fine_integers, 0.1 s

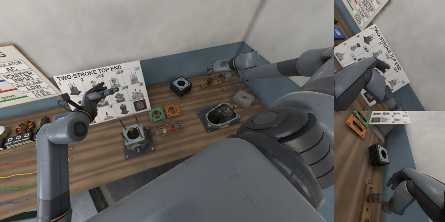R 518 -608 142, 34 -33 -88, 72 69 2, 46, tips 17 16 123, 26 78 124, 6 78 124, -13 40 67. L 549 -1 295, 37 -92 -10, -83 -38 40, 96, tips 17 13 122, 29 -106 123, 6 -107 125, -18 -107 121. Base. Camera 112 -35 678, 48 -27 -83, -48 -88 0
51842,-60763,14200,10498,24575,-2351,4570,1676,1575,12315,2635,7764,12432,560,7828,12439,-1312,4036,6669,54878,-70,29544,16783,-6860,11372,9600,1685,1265,12195,2906,-10597,12349,560,-10689,12459,-1799,-10703,12099,0,0,0

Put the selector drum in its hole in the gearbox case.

53776,-61576,12771,9797,24877,-2408,4554,1645,1530,12300,2627,7780,12433,560,7837,12437,-1321,4071,6675,54908,-43,29524,16772,-6855,11372,9600,1683,1261,12196,2905,-10594,12350,560,-10686,12460,-1800,-10704,12098,3,0,-2
